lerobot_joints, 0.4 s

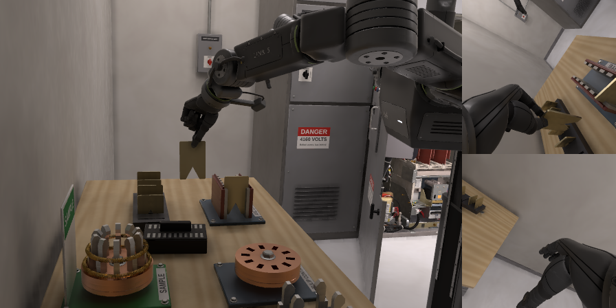R joints -5 118 12 122 92 -51 45, 466 -325 1130, 0 0 -100, 100 0 0, 81, tips 13 -10 103, 18 89 104, 3 90 105, -11 90 102, -24 88 86. L joints 112 48 -119 102 97 -29 -22, 580 139 1034, 35 5 -93, -36 93 -8, 0, tips 13 -33 105, 15 -44 106, 5 -37 53, -8 -35 47, -18 -35 43. Torso joints 736. Base. Camera 451 1049 1220, 5 -97 -22, -100 -6 4
{"right_j1.pos": -5.2, "right_j2.pos": 118.5, "right_j3.pos": 12.0, "right_j4.pos": 121.9, "right_j5.pos": 91.8, "right_j6.pos": -51.0, "right_j7.pos": 44.8, "right_grip.pos": 100, "right_thumb_x.pos": 12.5, "right_thumb_y.pos": -10.3, "right_thumb_z.pos": 103.3, "right_index_x.pos": 17.8, "right_index_y.pos": 89.0, "right_index_z.pos": 104.3, "right_middle_x.pos": 3.3, "right_middle_y.pos": 89.6, "right_middle_z.pos": 105.3, "right_ring_x.pos": -10.5, "right_ring_y.pos": 89.9, "right_ring_z.pos": 102.2, "right_little_x.pos": -23.7, "right_little_y.pos": 87.8, "right_little_z.pos": 85.8, "left_j1.pos": 111.8, "left_j2.pos": 47.5, "left_j3.pos": -119.2, "left_j4.pos": 102.0, "left_j5.pos": 97.2, "left_j6.pos": -28.9, "left_j7.pos": -22.5, "left_grip.pos": 0, "left_thumb_x.pos": 12.5, "left_thumb_y.pos": -32.9, "left_thumb_z.pos": 104.6, "left_index_x.pos": 14.7, "left_index_y.pos": -43.6, "left_index_z.pos": 105.6, "left_middle_x.pos": 5.2, "left_middle_y.pos": -37.4, "left_middle_z.pos": 53.1, "left_ring_x.pos": -8.2, "left_ring_y.pos": -35.4, "left_ring_z.pos": 47.0, "left_little_x.pos": -18.4, "left_little_y.pos": -35.3, "left_little_z.pos": 42.8, "t1.pos": 736.2, "forward.pos": 0.0, "left.pos": 0.0, "turn_left.pos": 0.0}

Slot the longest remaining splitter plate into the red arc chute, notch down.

{"right_j1.pos": -5.2, "right_j2.pos": 118.5, "right_j3.pos": 12.0, "right_j4.pos": 121.9, "right_j5.pos": 91.8, "right_j6.pos": -50.9, "right_j7.pos": 44.9, "right_grip.pos": 100, "right_thumb_x.pos": 12.5, "right_thumb_y.pos": -10.3, "right_thumb_z.pos": 103.3, "right_index_x.pos": 17.8, "right_index_y.pos": 89.0, "right_index_z.pos": 104.3, "right_middle_x.pos": 3.3, "right_middle_y.pos": 89.6, "right_middle_z.pos": 105.3, "right_ring_x.pos": -10.6, "right_ring_y.pos": 89.9, "right_ring_z.pos": 102.2, "right_little_x.pos": -23.7, "right_little_y.pos": 87.8, "right_little_z.pos": 85.8, "left_j1.pos": 114.7, "left_j2.pos": 48.4, "left_j3.pos": -121.5, "left_j4.pos": 121.0, "left_j5.pos": 68.4, "left_j6.pos": -30.5, "left_j7.pos": 12.1, "left_grip.pos": 0, "left_thumb_x.pos": 15.5, "left_thumb_y.pos": -42.9, "left_thumb_z.pos": 101.5, "left_index_x.pos": 15.8, "left_index_y.pos": -33.0, "left_index_z.pos": 101.7, "left_middle_x.pos": 5.2, "left_middle_y.pos": -37.4, "left_middle_z.pos": 53.0, "left_ring_x.pos": -8.2, "left_ring_y.pos": -36.4, "left_ring_z.pos": 47.0, "left_little_x.pos": -18.1, "left_little_y.pos": -35.3, "left_little_z.pos": 42.8, "t1.pos": 736.2, "forward.pos": 0.1, "left.pos": 0.0, "turn_left.pos": 0.0}
